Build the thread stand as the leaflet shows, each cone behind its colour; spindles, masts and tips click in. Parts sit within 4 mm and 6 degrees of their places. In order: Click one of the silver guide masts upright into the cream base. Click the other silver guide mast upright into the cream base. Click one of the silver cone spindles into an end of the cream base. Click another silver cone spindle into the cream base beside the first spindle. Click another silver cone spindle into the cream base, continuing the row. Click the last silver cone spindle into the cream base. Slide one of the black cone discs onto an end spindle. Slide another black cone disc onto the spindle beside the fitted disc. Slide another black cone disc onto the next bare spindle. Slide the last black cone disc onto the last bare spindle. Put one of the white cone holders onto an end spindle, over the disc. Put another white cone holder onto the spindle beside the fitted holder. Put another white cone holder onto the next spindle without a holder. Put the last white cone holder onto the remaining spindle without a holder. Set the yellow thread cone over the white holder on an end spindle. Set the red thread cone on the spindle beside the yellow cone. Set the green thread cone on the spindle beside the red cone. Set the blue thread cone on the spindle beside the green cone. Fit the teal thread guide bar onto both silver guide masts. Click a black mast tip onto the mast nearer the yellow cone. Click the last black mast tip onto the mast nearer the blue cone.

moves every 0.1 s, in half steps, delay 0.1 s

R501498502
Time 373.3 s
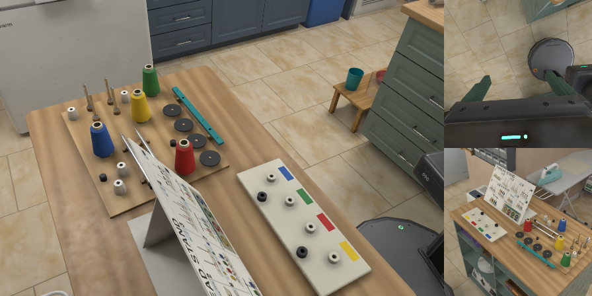C546 R660637304500600500476500597110e685539384

B501498501
B503493503
B506485505
B510477507
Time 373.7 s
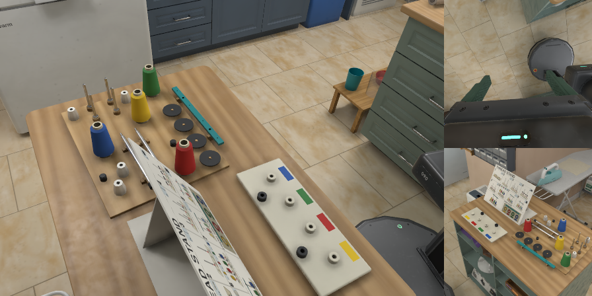C546 R659637305500600500476500597110e684539385

B513470510
R497500503 B516465513
B519459514
R498500501 B522453516
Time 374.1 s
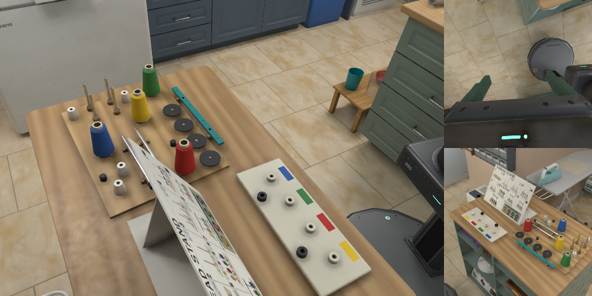C546 R654637316500600500472500596110e677539396

B524448518
B525445520
B526442520
B528439521
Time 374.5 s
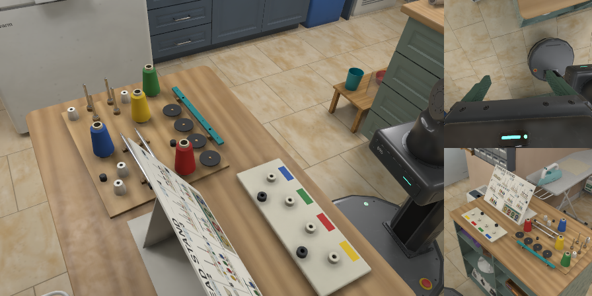C546 R643637333500600500467500594110e662539413

B529438522
B529437523
B529437522
B529438522
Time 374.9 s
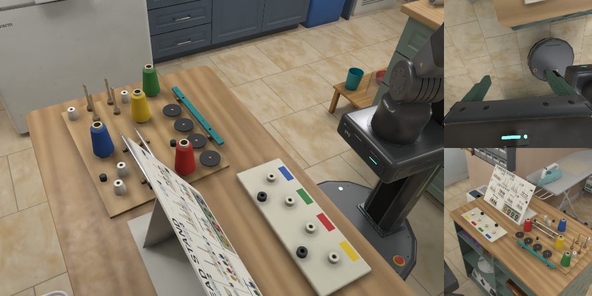C546 R629637353500600500461500592110e643539434

B528440521
B526442520
B524445519
B523450518
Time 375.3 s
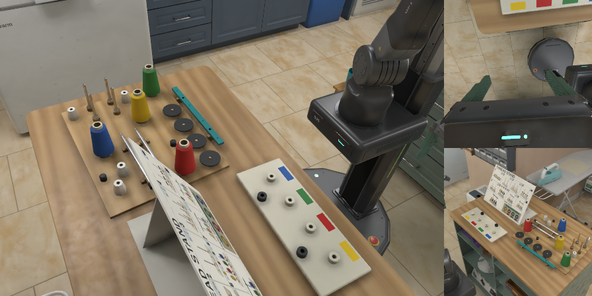C546 R615637371500600500455500589110e623540452

B521455516
B518460514
B515466511
B512473509
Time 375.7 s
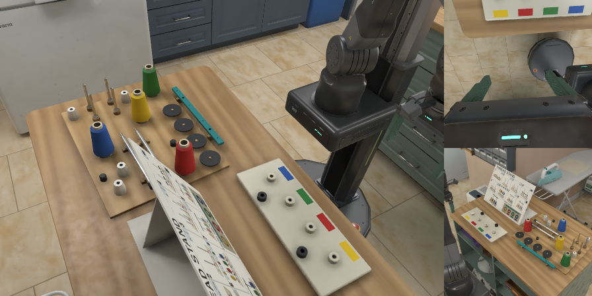C546 R604637383500600500451500587110e607539466

B509480507
B506487505
hold
hold
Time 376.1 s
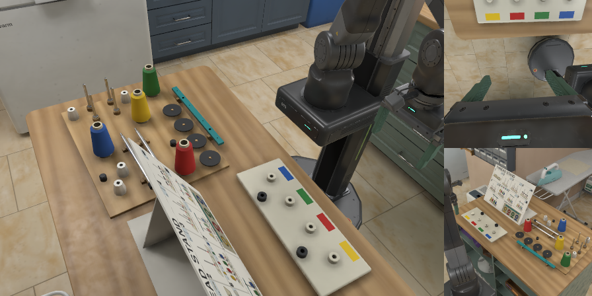C546 R599637388500600500449500586110e600539472

hold
hold
hold
R483490505498494501460
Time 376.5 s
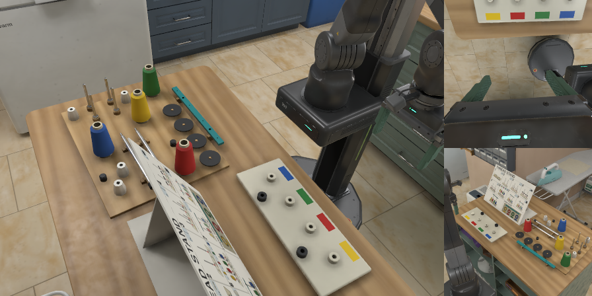C546 R599637388500600500449500586110e600540472

R461484510496488501460
R430486517492480502460
R404492520488470503500
R392496521486466504460
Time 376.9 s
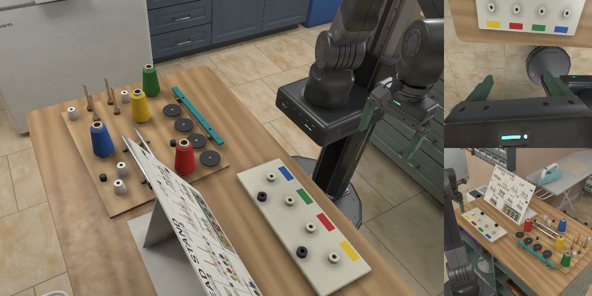C546 R588635390500600496439503579089e597538476

R390500522486466504460
R390502522488464503466
R390506524488464503500
R390508522487466506500
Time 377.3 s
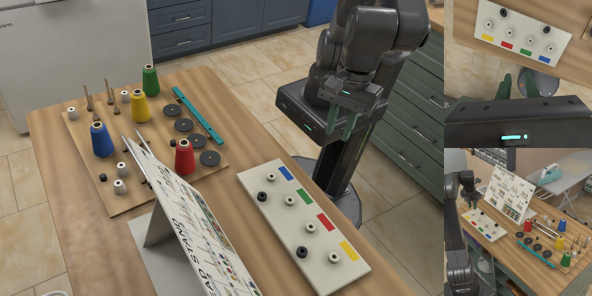C546 R564635395501599486420509559025e592537482

R392508523487466506500
R392508523486466504500
R392510523486464504500
R392512521487464506500
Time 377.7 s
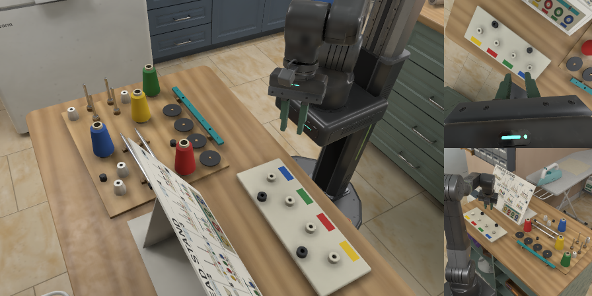C546 R540637400503597476407512535025e587537482

R394514523489466505500
R394514523489466505500
R394514523486464504500
R394516523486464504500
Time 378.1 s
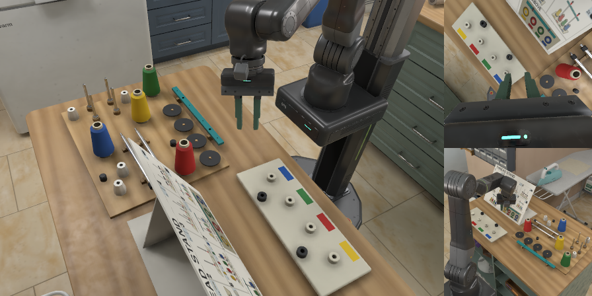C546 R516640404508594468401511508025e577540476

R395518524487466506500
R397520524489466505500
R399520523488466503500
R401524523486466504500
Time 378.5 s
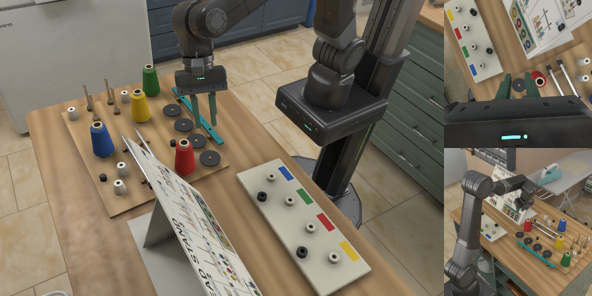C546 R493644409515591462402508481025e560546471

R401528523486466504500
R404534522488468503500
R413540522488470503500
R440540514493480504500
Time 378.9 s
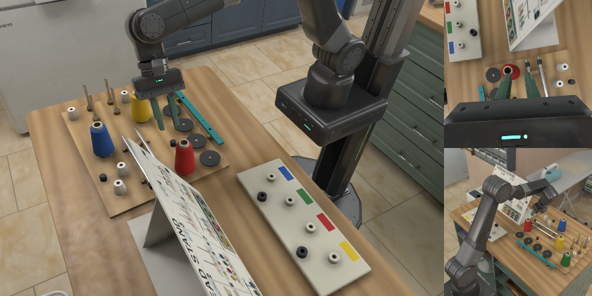C546 R471651414523588458410503456025e539557468

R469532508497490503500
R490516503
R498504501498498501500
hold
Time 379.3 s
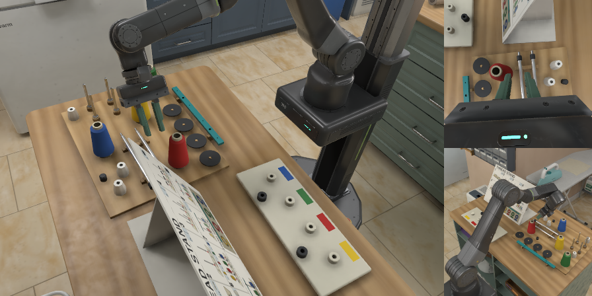C546 R464657416525587457414500449025e529564466

R502500501
R502502501
R497514505505500503500
R492534508510500506500
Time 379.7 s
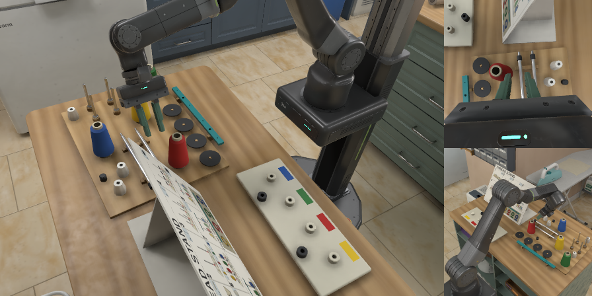C546 R464658416525587457414500449025e529564466

R489566513513500509500
R486590516516500512500
R489590513513498509500
R494576508507498504500
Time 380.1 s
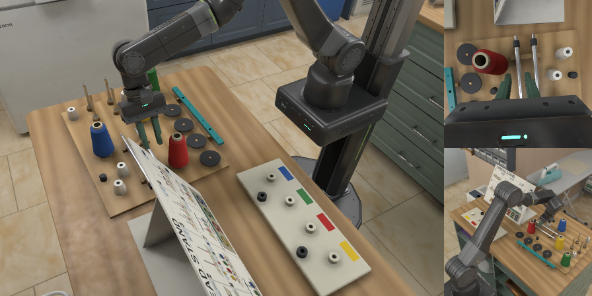C546 R461674419520592467414500449025e526569463

R499558504
R502542501
R502520499
hold
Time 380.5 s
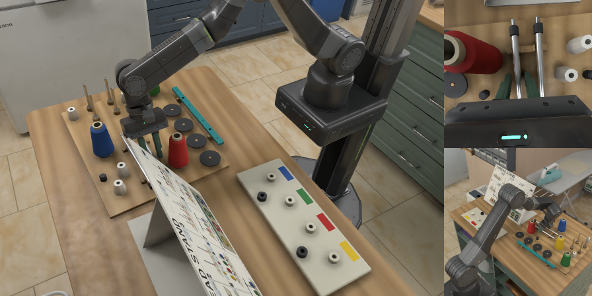C546 R460686420519593469414500448025e521575460

hold
R502498501
hold
R501498502501500502474
R500498500
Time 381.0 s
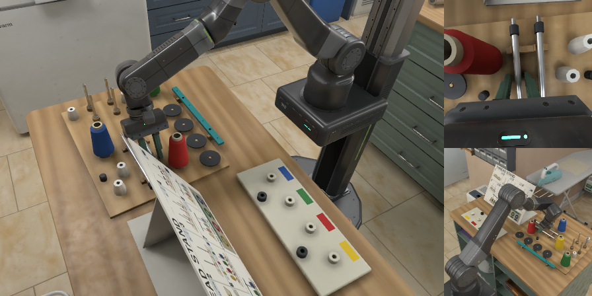C546 R460686420519593469414500448025e521575460

R502498499500500500500
hold
hold
hold
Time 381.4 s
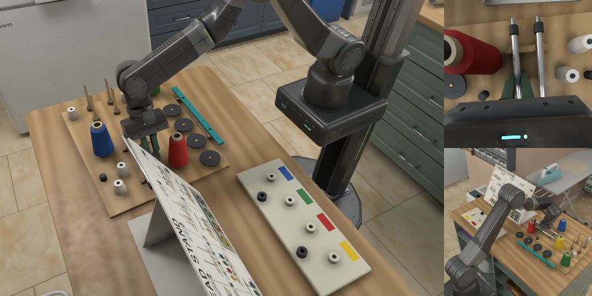C546 R460686419519593469414500448011e521575460

R502490501
R502474501
R502450499
R505422496502500501500
R514404492504498505500
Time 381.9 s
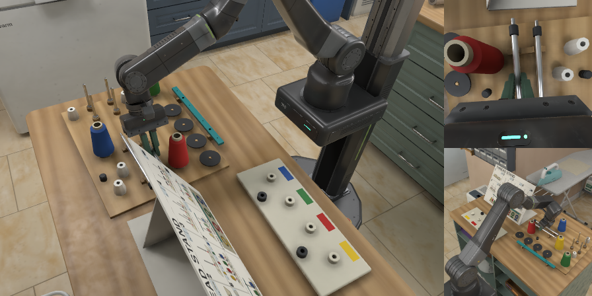C546 R460681419519593469414500448011e523573461

R527400484506496509500
R537404477512494513500
R547412467515492519500
R557426460516490522500
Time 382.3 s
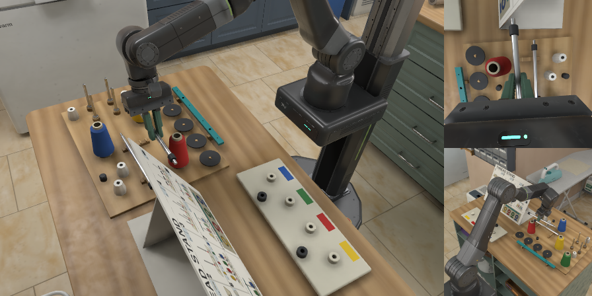C546 R465660416513596475416497446011e535561462

R565440456519488526500
R568452453522488527500
R569464450522488527500
R569474450520486528500
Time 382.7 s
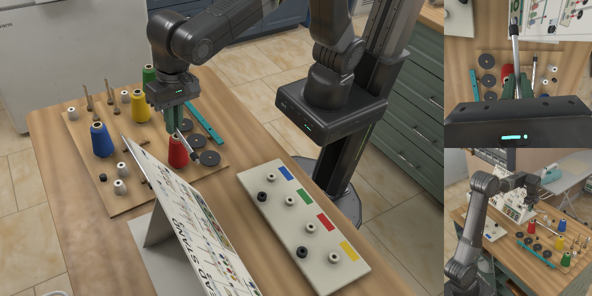C546 R479646406496599490422491438011e553552459

R568482453520486530500
R568488453520488530500
R569492450522488527500
R569496450522488527500
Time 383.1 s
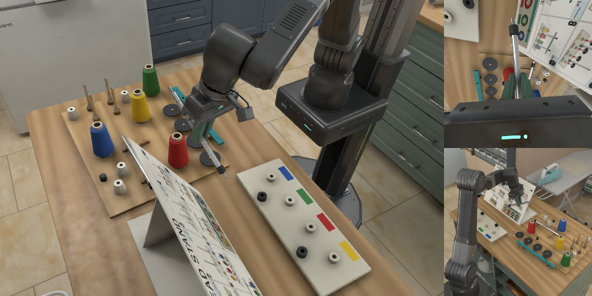C546 R494642395474596505431485429011e566550455

R570500452520488528500
R570502452520488528500
R568504453522488527500
R567508451522488527500
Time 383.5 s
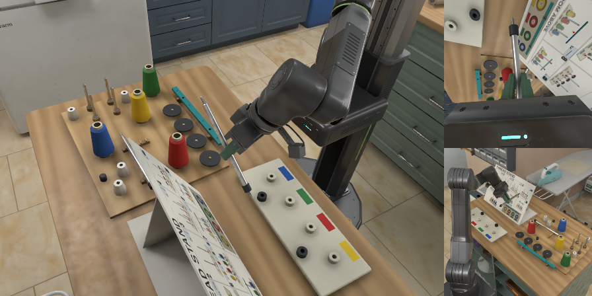C546 R509642383454587517442485420011e576552446

R569510450520488528500
R569512450520488528500
R569514450522488527500
R569516450522486527500
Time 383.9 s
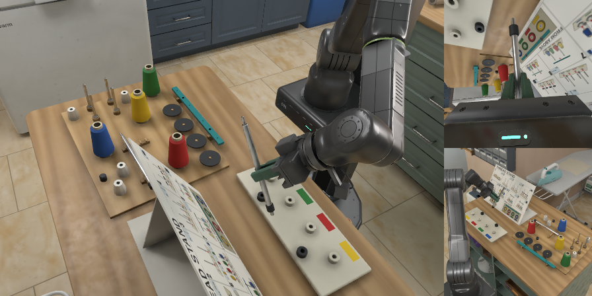C546 R524644372435571525452487413011e585559434

R569518450522486527500
R569518450520488528500
R569522450520488528500
R559522457517490524500
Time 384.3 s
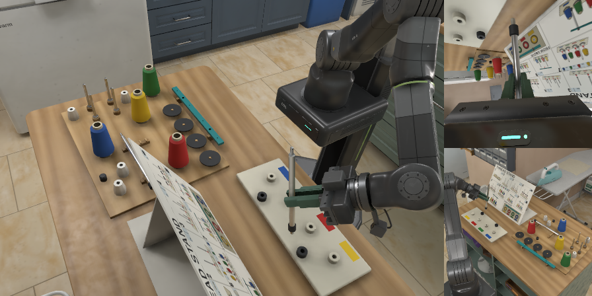C546 R539648360419551529463494407011e596571420

R542520470513492517500
R523512485506496509500
hold
R501498502500500500500
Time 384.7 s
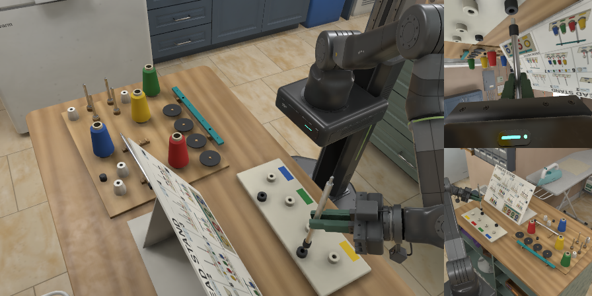C546 R549653352411536528470499405011e603581412

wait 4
R501498504
hold
R501496504
hold
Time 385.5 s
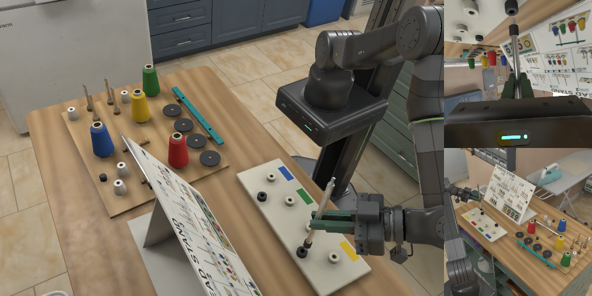C546 R549653352411536528470499405011e603582412

hold
R497508503
R493518504502500499500
R495520505
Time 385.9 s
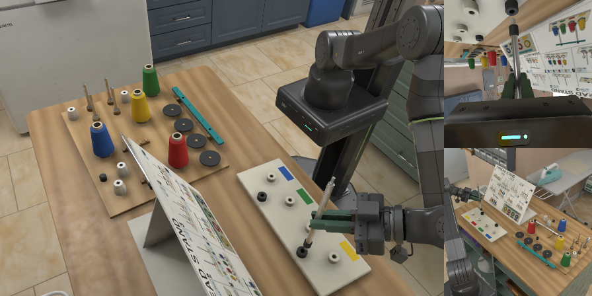C546 R549653352411537528470499405011e603582412

R499518504
R501516502
R501516502
R501516502
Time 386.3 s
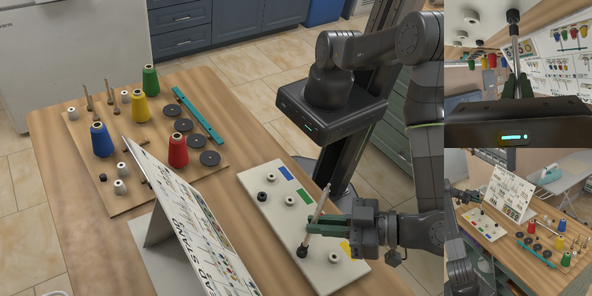C546 R549658352411536528470500405011e602584410

R501514502
R501518502
R499522502
hold
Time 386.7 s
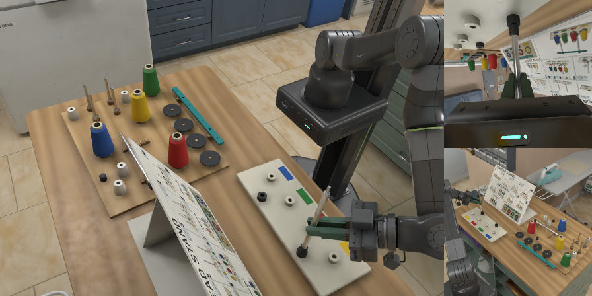C546 R549659352411535528469499405011e603585409

R499522502
hold
hold
R499512502
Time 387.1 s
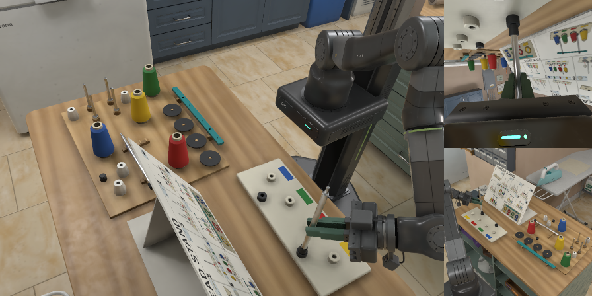C546 R549660352411535528470499405011e603586409

R499502504
R501498504
R501496504
R501494504
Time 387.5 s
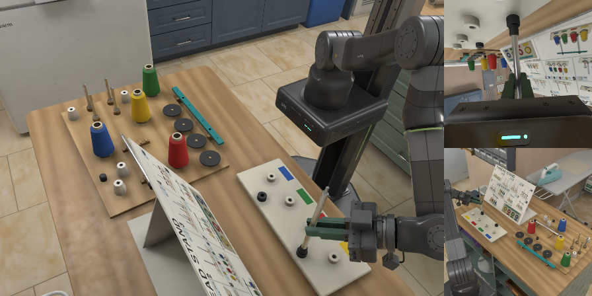C546 R548660352411535528470500405011e603585409

hold
hold
R503498503499502498515
R503500503
hold
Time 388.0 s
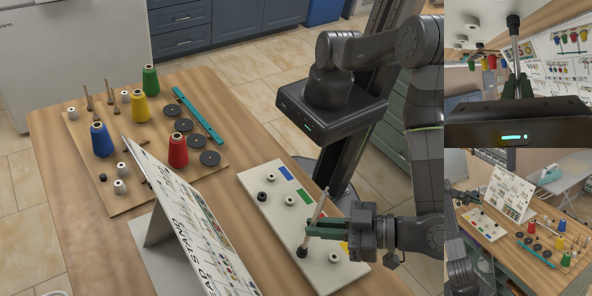C546 R548660352411536529469500405011e602585409

hold
hold
R504500501
R516500498
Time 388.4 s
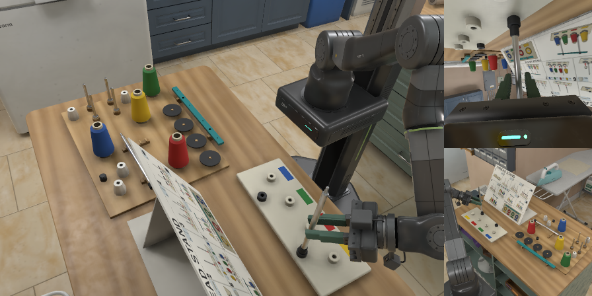C546 R549660352412536529469500405026e603585409

R528498495
R544494492
R558488491
R578480491
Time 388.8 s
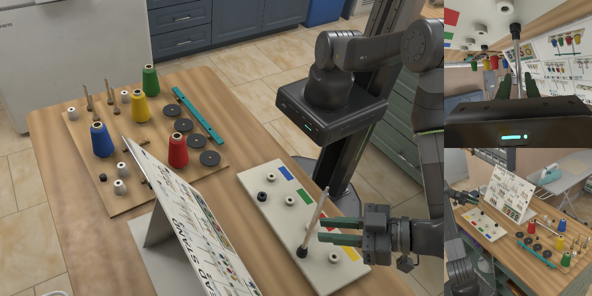C546 R556659351412537529469500405026e606586409

R594472495498500499500
R603464497497502497500
R602458501496504495500
R592450510491506490500
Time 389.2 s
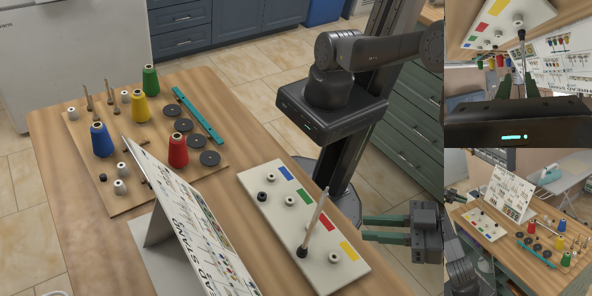C546 R577653349412538529468499405026e617587411

R574440521488510485500
R531434539484514479500
R485438550481516476500
R444448554481516474500
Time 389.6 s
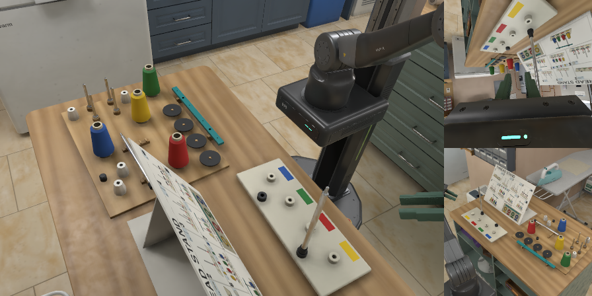C546 R589640354420552531460494408026e622578418

R425462553483516476500
R414470550484514479500
R409476547487512481500
R405480548487512481500
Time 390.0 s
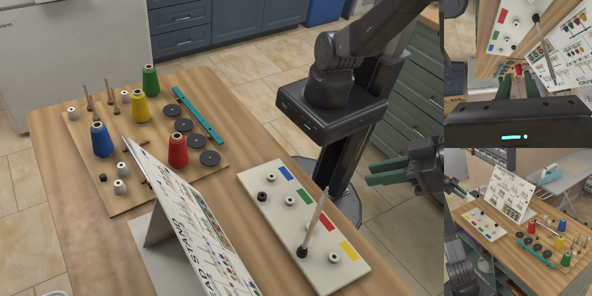C546 R573632366435569531449490415026e609561432

R404484545487512481500
R404488543487512483500
R404492543488510485500
R404494543488510485500
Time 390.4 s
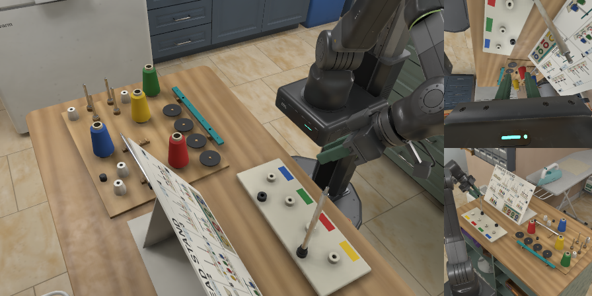C546 R551629375448580529440490421026e596552443

R403494541488510485500
R403498539488510485500
R403500539488510485500
R403502539488510487500
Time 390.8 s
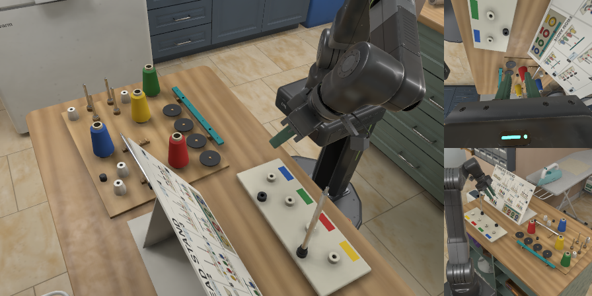C546 R530629384460589524433490427026e586548450

R403506539488508487500
R403510539490508486500
R401510539490510486500
R402514537488510487500
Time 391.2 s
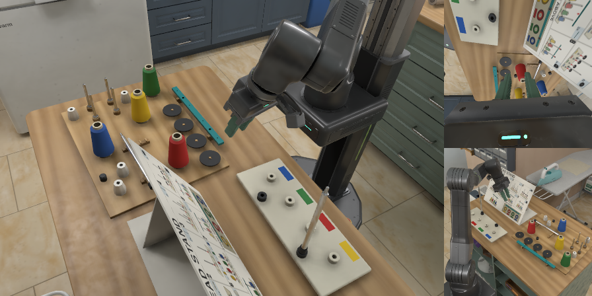C546 R508631392472594519427492433026e575548454

R402518537489508489500
R404522534491508488500
R406526534491508488500
R408534533491508488500
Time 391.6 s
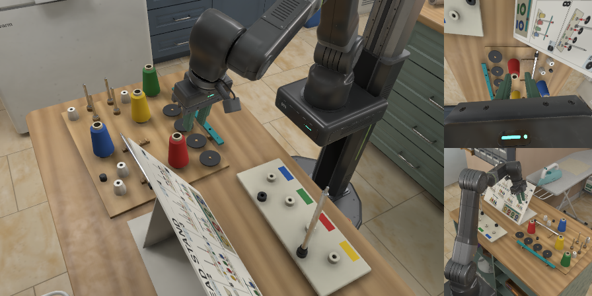C546 R486635400483598513421494438026e562551454

R409538533489508489500
R413548530489508489500
R416556527491508488500
R425568522493508489500
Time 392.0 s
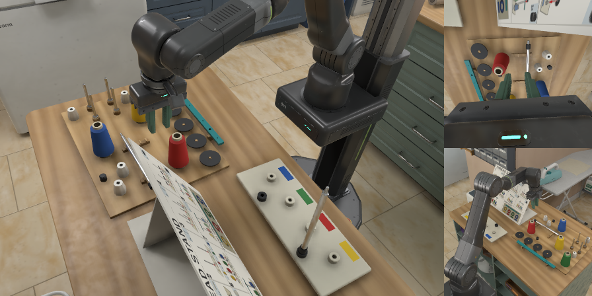C546 R466645406493600505417498444026e547559452

R439580519494506491500
R458590513494504493500
R475592507495502497500
R490574501498502499500
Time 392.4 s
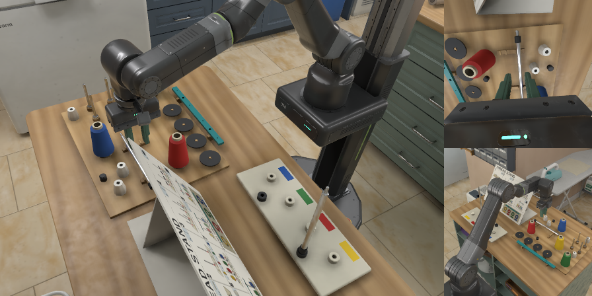C546 R454664410500600501415501447026e532571450

R500548500
R504522501
hold
R502498499
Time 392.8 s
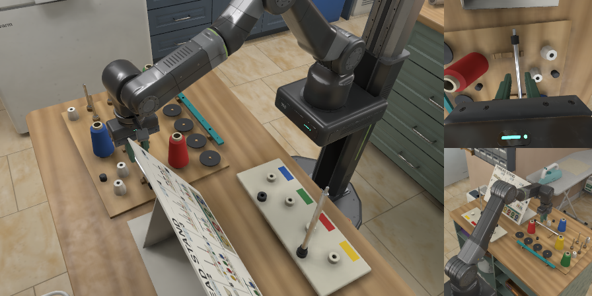C546 R453673410501600500415501448026e528576448

hold
R502502501
R504512499
R503524497499500502500
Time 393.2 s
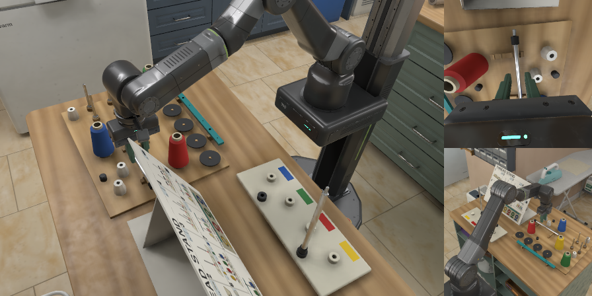C546 R453674410501600500415501448026e528576448

R503544497
R504556501
R502550501
R500532500
